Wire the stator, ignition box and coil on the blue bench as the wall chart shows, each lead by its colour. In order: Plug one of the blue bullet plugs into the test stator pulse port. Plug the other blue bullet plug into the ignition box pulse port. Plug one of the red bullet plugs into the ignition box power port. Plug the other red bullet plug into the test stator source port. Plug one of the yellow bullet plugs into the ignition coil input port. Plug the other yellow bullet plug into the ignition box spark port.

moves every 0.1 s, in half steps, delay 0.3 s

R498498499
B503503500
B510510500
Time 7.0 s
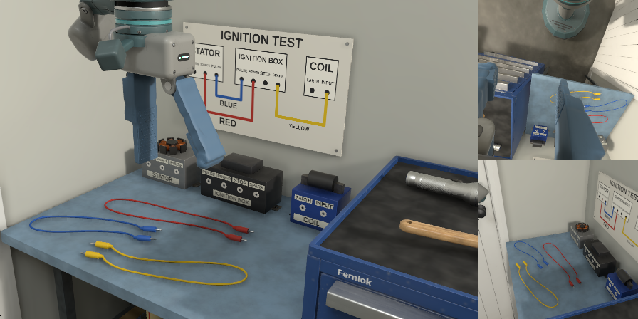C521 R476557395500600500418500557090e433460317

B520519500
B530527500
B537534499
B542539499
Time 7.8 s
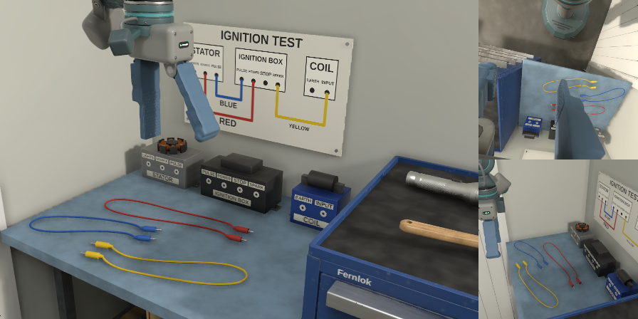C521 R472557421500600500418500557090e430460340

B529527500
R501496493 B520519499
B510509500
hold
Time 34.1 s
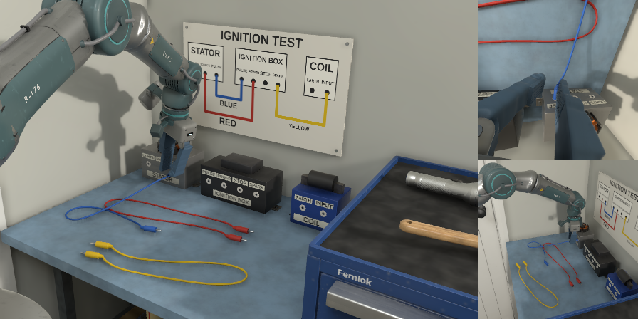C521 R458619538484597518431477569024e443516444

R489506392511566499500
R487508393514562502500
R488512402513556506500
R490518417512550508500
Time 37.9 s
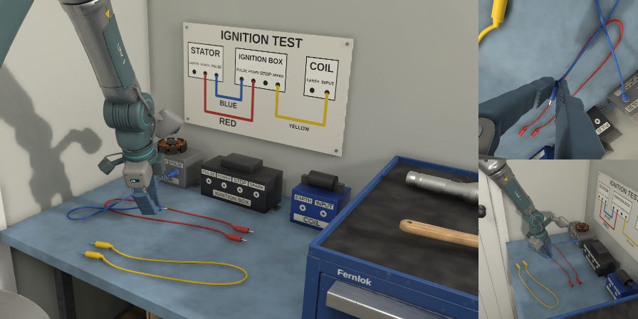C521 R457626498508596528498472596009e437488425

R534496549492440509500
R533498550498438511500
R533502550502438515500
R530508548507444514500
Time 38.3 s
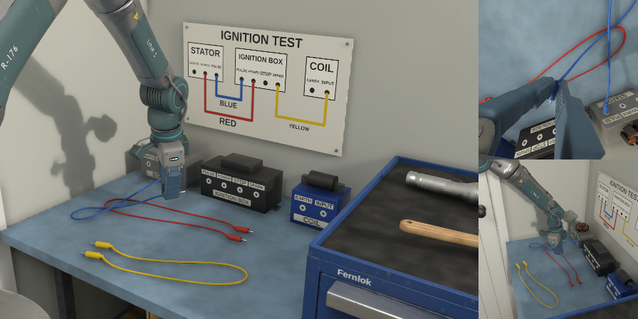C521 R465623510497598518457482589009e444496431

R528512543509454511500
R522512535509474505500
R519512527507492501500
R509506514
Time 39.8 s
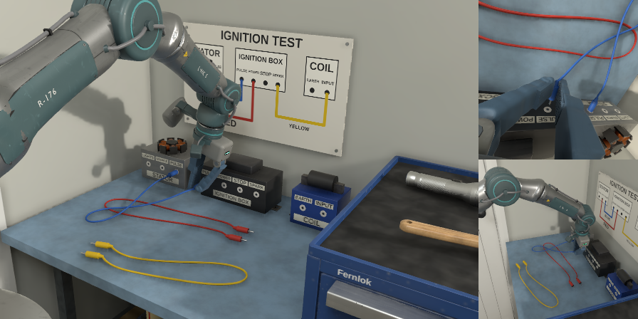C521 R476627528477596515418473550009e456521441

R506498505
R505496507
R505496507
R506496508
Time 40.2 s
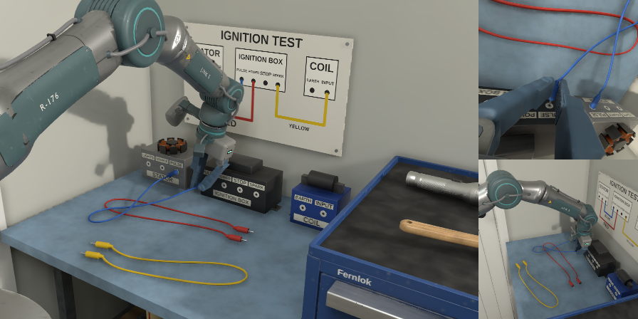C521 R478627530477596514418473550009e457523442

R508496507
R508496507
R506496505
hold
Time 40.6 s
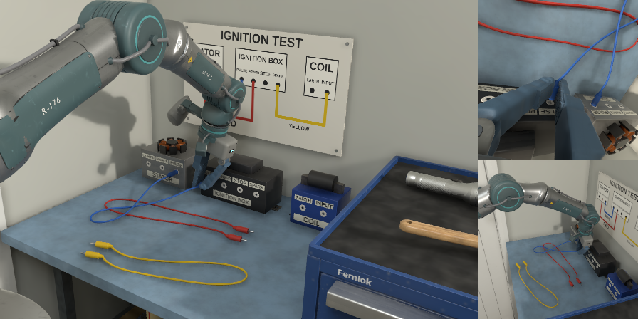C521 R479627531477596514418473550008e457526443

hold
R503496500503500500508
hold
R501496498
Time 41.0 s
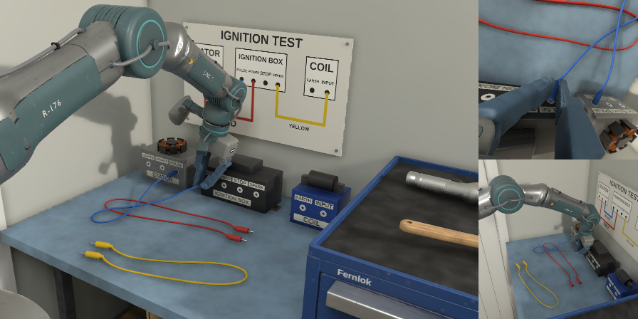C521 R479627532476596514418473550008e458528443

R497496497
R495500496
R493504496
R493506496
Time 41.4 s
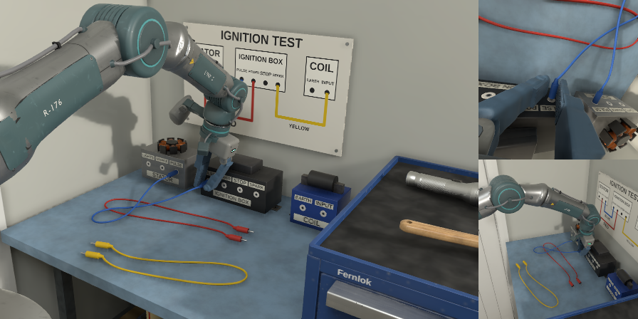C521 R479627532476596515418472550016e458527443

R495504496
R498500496500502500500
hold
R500496497500500500500
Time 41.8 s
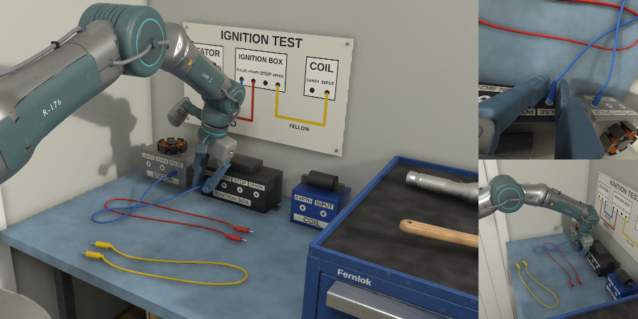C521 R478628532476596515418472550016e457527443

R501498496500500500483
hold
hold
hold
hold
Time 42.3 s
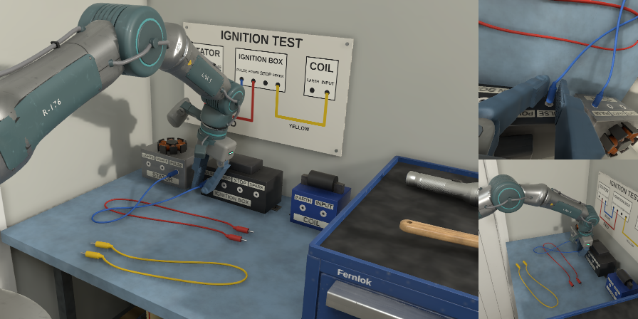C521 R478629532477596515418472551016e457527443

hold
R501496498
R503494503
R505494507
R508492509
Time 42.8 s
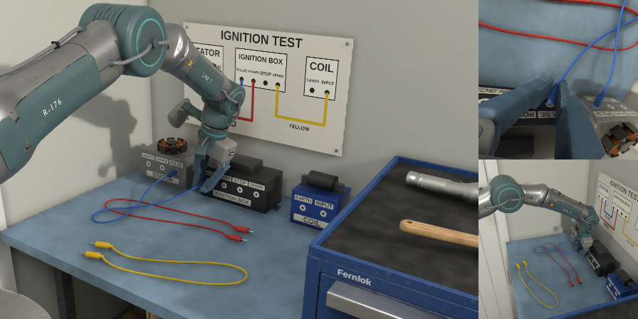C521 R478629532477596515418472551011e457527443

R508492512
R508492512
hold
R502494504
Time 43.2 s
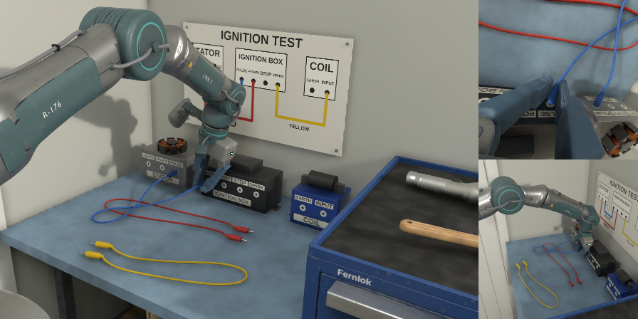C521 R478629532476596514419472551011e458529444

R500496500
R498496496
R497496495
hold
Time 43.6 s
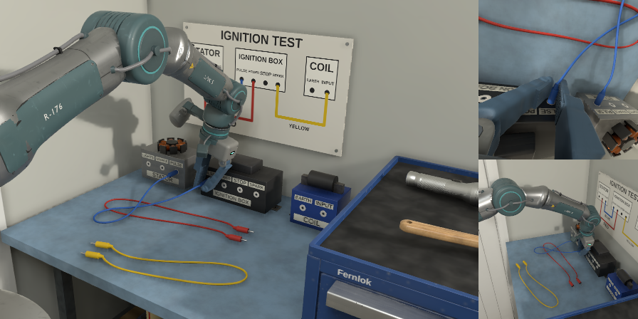C521 R479629533476596514419472551011e458530444

hold
R498496496500498500513
R497496497
R498496499500500500500
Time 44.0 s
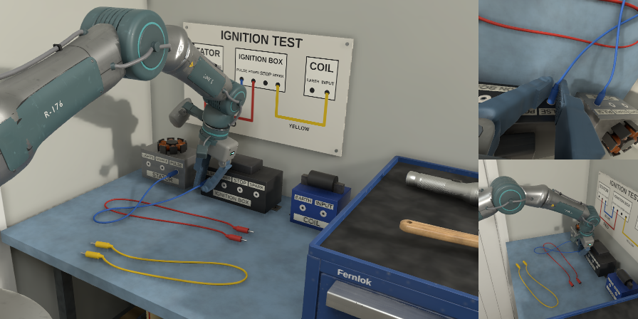C521 R479629533477596515418472551011e458528444

R498496499
hold
hold
hold
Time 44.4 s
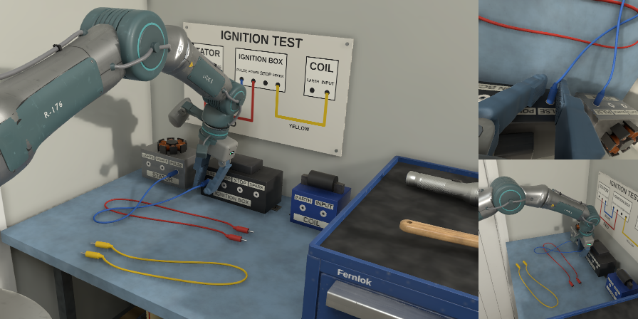C521 R479629533477596515418472550024e458529444

hold
R504474490500504500500
R509454481503512500500
R519446460503532500500
R528456437500554500500
R536470420502568501500
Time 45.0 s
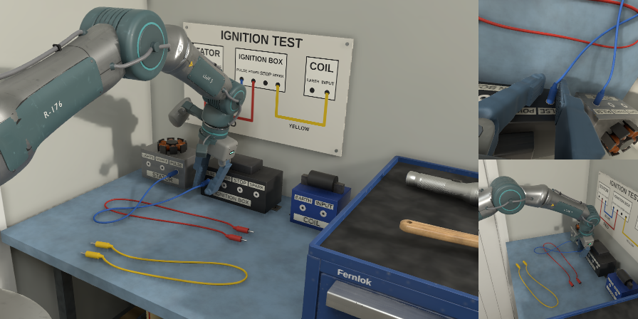C521 R479627533477596515419473551024e458527443

R537488410502572501500
R538498405502574501500
R539502407503574500500
R540504405506574500500
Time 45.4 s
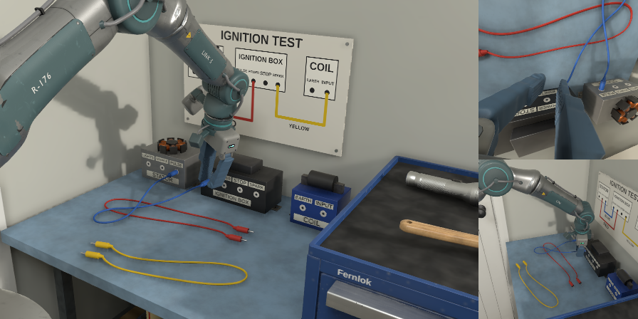C521 R485618521484596524443471577024e458507433

R538506405506572500500
R534512413506566500500
R529518427506556500500
R519526451501538498500
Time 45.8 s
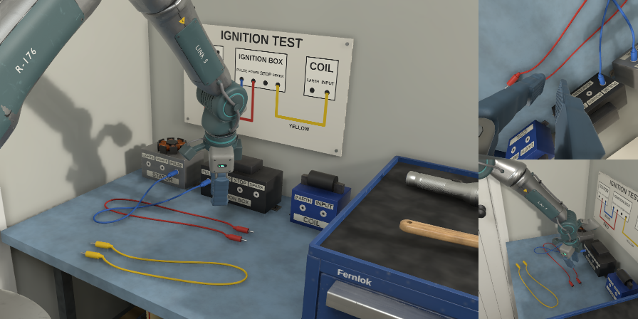C521 R493619501498595533493467594024e458493421

R511528472498520499500
R503518487498508499500
hold
hold
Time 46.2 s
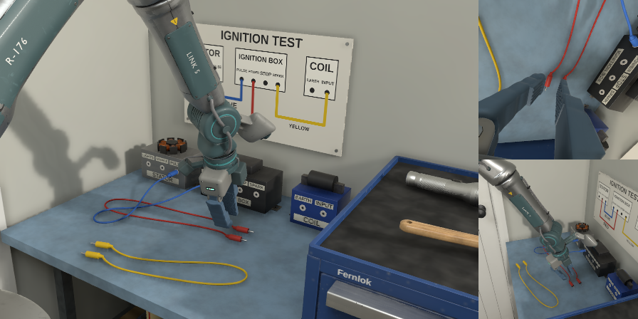C521 R500623485512593534533463587024e458488415

hold
R498500499
hold
hold
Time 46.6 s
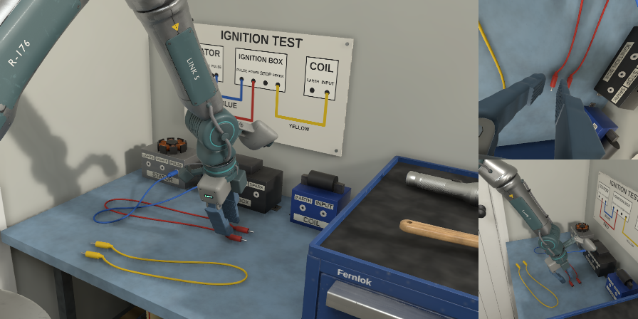C521 R500626484514593533536464586024e459489415

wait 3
R498498499
hold
hold
R502516504500500500489
R502532510500498500500
R502538513
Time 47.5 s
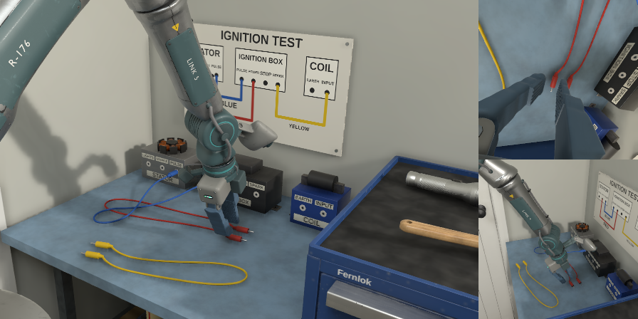C521 R500626484514593533535464586024e459489416

R504534511
R503526508
R502518507
R500512503
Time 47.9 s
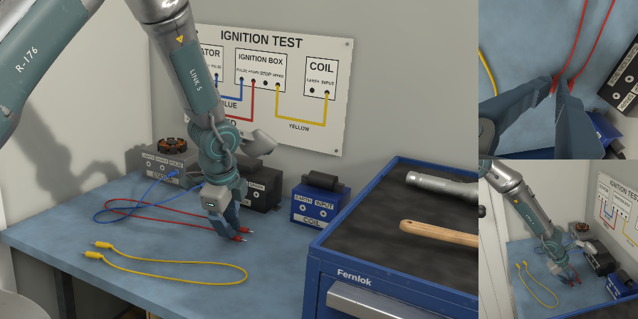C521 R500631485514593533535464587013e461494419

R500506500
R500502500
hold
hold
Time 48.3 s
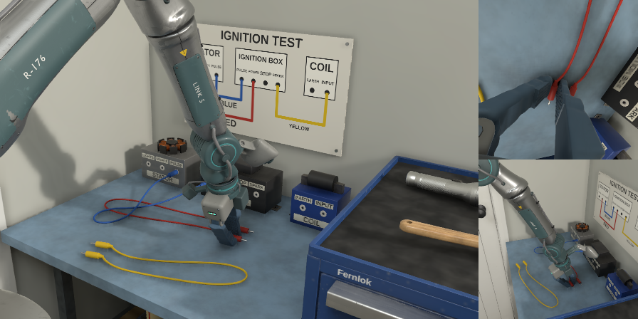C521 R501637488514593533535464587013e463498422

R500502500500500500497
hold
hold
hold
hold
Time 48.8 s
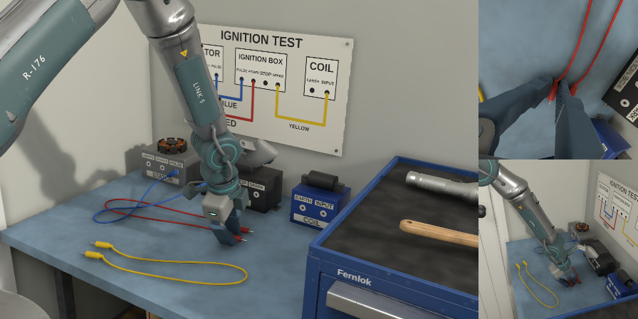C521 R501637488513593533535464587012e463498422

hold
R500502500501500498497
hold
R500502500500500500500
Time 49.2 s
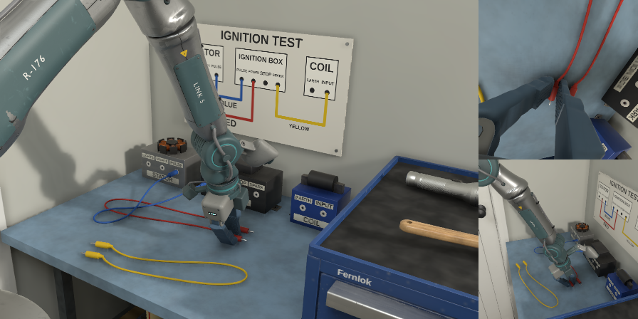C521 R501637488513593533535464587010e463498422

hold
hold
hold
R500480500501496498500
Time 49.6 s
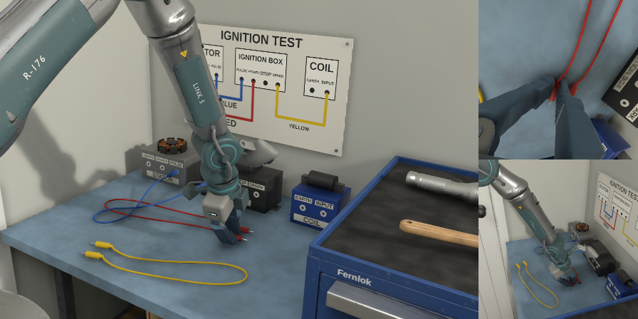C521 R501637488513593533535464587009e463498422

R497458503503490497500
R487442512498468499500
R473444524493444502500
R464458541490430502500
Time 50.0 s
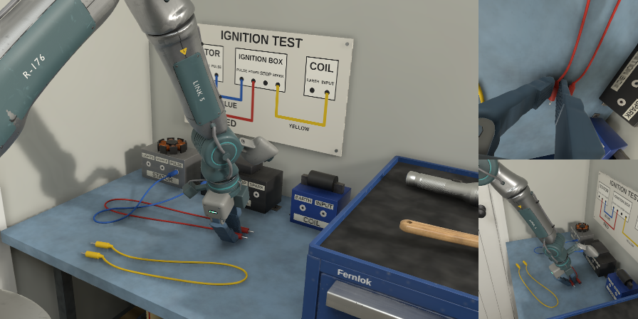C521 R501634488513593534532463587009e462497422

R457472552490424502500
R453484557492422503500
R453492557495422503500
R456496560496422502500
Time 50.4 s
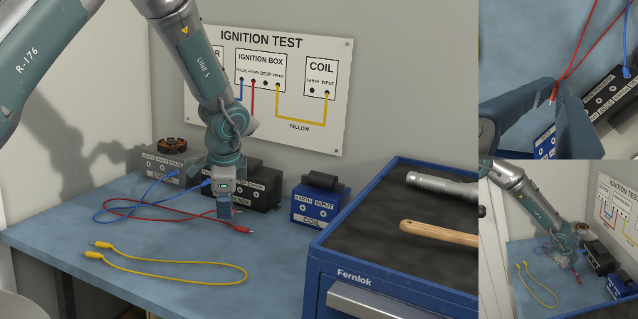C521 R495624495499595532493468595009e460493420

R463500561497422503500
R477506560499430502500
R492512554502444501500
R504516544503468500500
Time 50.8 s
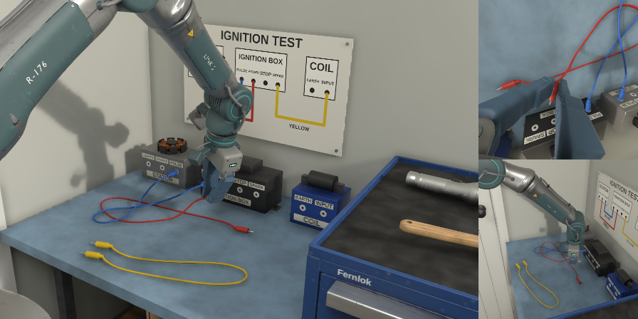C521 R487623507484596522446473580009e460502428

R512516532506490500500
R510508516
R505500504
hold
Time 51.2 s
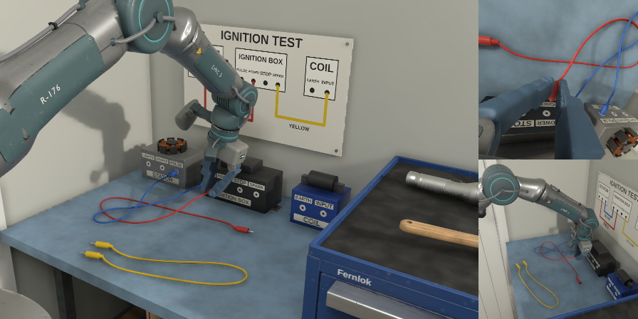C521 R485626520476596513418473550009e461517437

hold
hold
hold
hold
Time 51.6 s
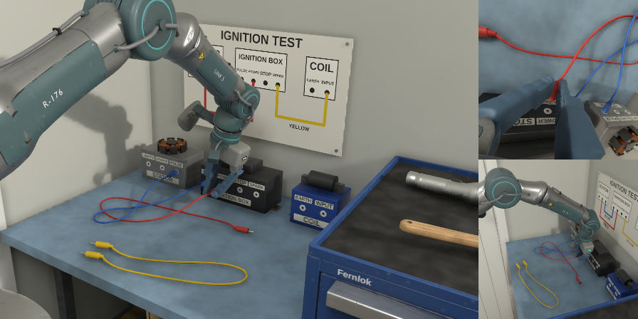C521 R486627521476596514418472550009e462520438

hold
R502496501
R503496503
R503498505
R505496507
R506496508
R506498505
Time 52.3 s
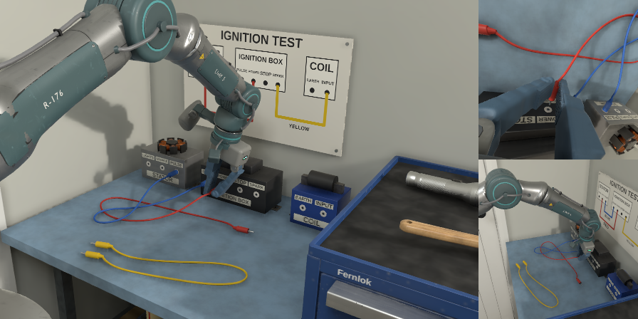C521 R486627522476596514418472550009e462520438

R506498505
R505496507501500498500
R505496507
R506496508
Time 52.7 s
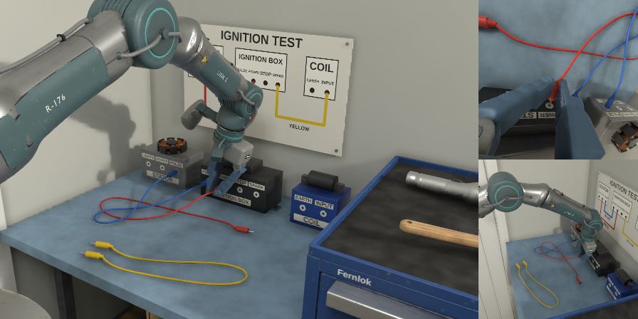C521 R488627524476596514418472550009e462523439

R506496508
R505496507
hold
hold
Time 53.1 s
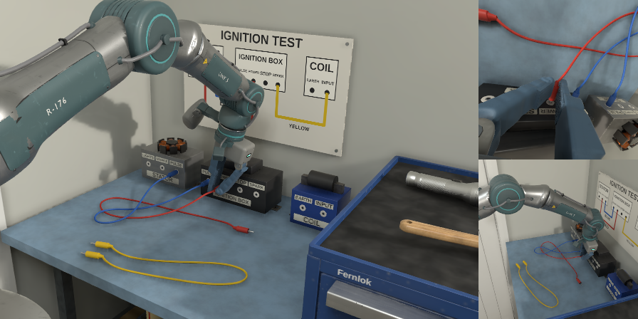C521 R489627526476596514418472550009e463525440

R503496503501500498507
hold
R502496501
R497498497
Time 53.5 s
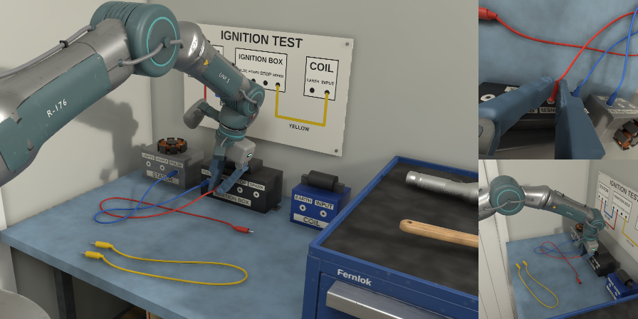C521 R489627526476596514418472550009e463526440

R494500498
R493504496
R494506495
R495504496
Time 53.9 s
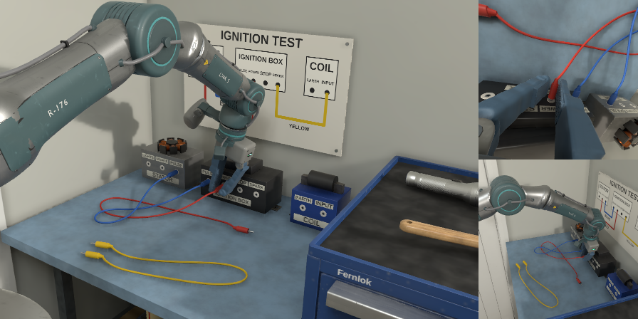C521 R489627527477596515418473550016e463526440

hold
R498498496
R500496497499502502484
R500496497
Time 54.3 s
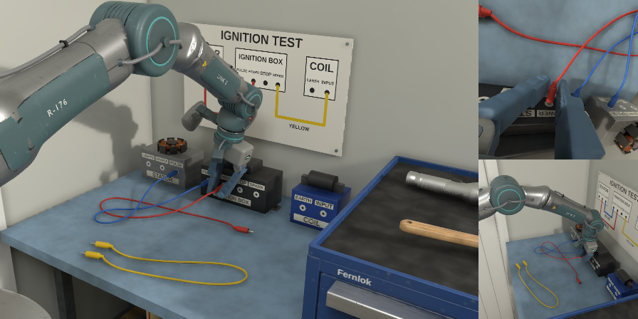C521 R488629526477596515418473550016e462526440

R501498496500500500500
hold
hold
hold
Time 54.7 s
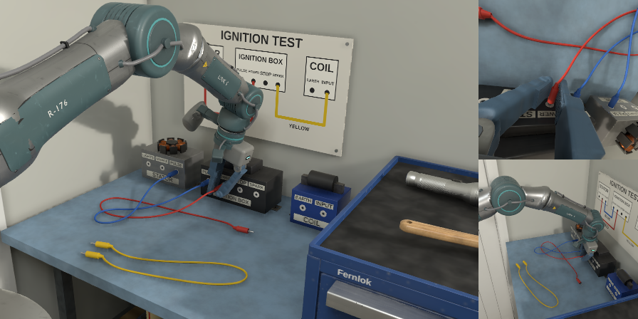C521 R488629526476596514419473551011e463527441

R498496499
R502496501
R505494507
R506494511
R508492512
R508492512
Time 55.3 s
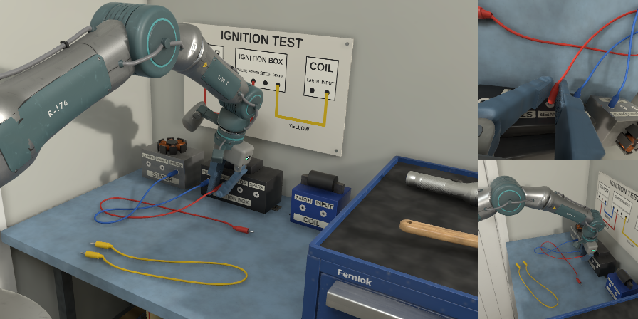C521 R488629526476596514418473551011e463527441

R506492511
R503494508
R500496500
R497496497
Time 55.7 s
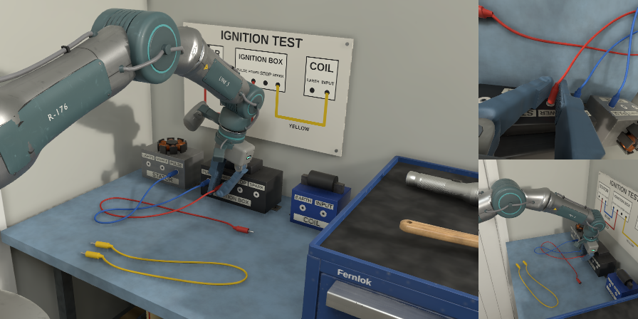C521 R488629527476596513418473551011e463529441

R497496495
hold
hold
R497496497500500500513
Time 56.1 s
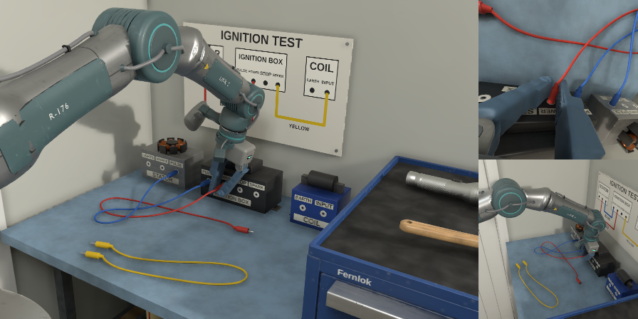C521 R489629527476596514418473551011e463528441

R496496499
hold
hold
hold
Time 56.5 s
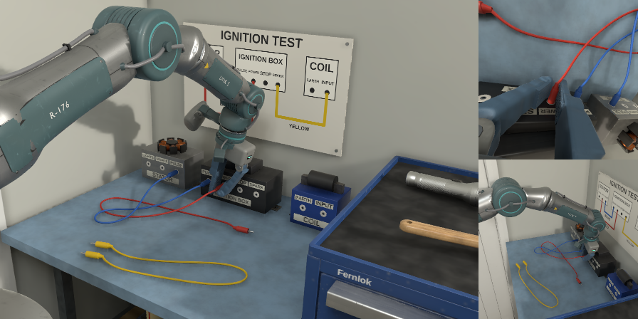C521 R489629527477596514418473551014e463528441

hold
hold
hold
R504478493503502500500
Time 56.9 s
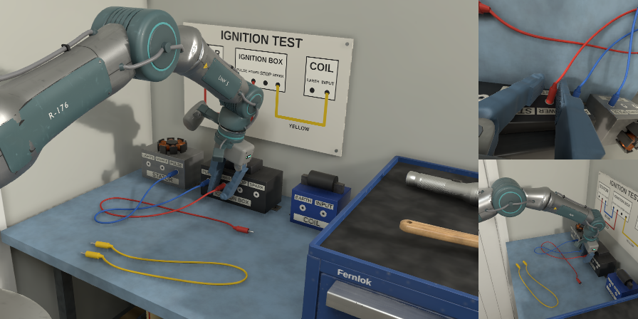C521 R488629527477596514418473551024e463528441

R508458485503510500500
R514450472503532497500
R519460460500554494500
R523470446500568497500
R526482437501574498500
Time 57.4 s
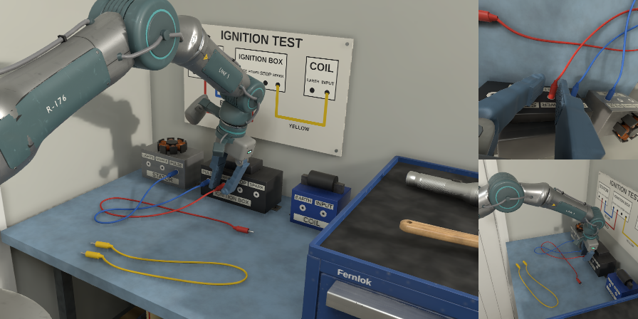C521 R490624526478596517422472556024e463523439

R530492433503574500500
R527500433504574498500
R528506432506574500500
R527508433508572499500
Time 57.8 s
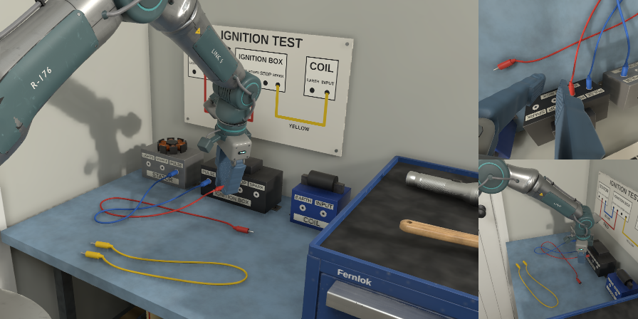C521 R495619514491596526460473587024e461506430

R524512439510566501500
R518516449510556501500
R513522464504538501500
R507524480502520501500
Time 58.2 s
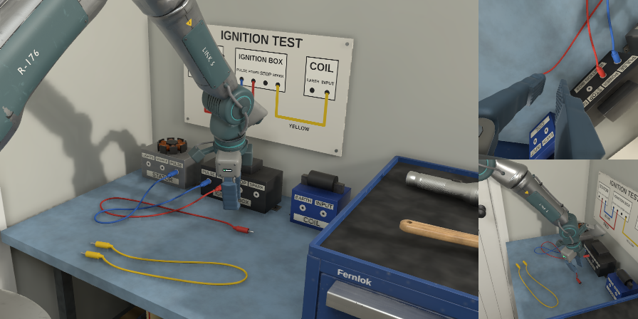C521 R501621500507594532512467594024e460495421

R501516490500508500500
R500504494
hold
hold
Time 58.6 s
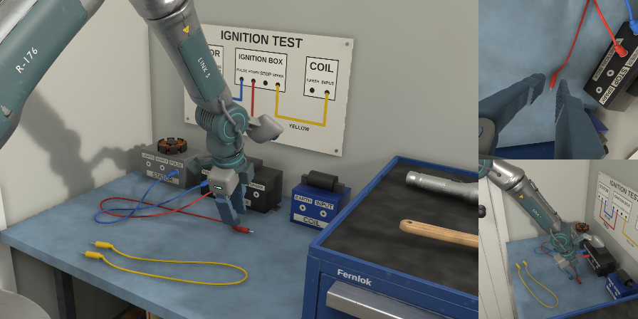C521 R504626493514593534535464586024e460493420

hold
R500514506500500500489
R502530510
R505538512500498500500
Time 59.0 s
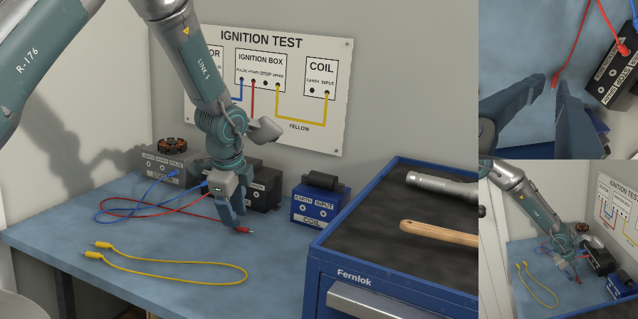C521 R504626493514593533535464586024e460494420

R505534510
R505526507
R502518504
R500512503
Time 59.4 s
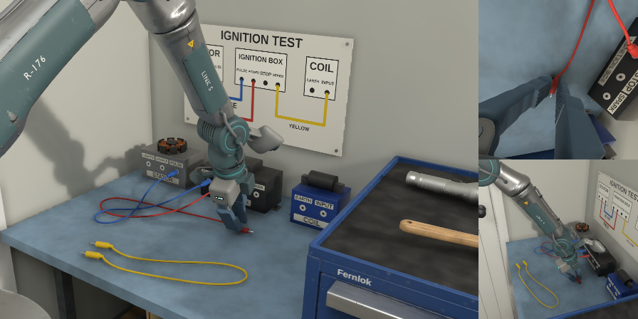C521 R504632495514593533535464587013e462498423

R500506503
hold
hold
hold
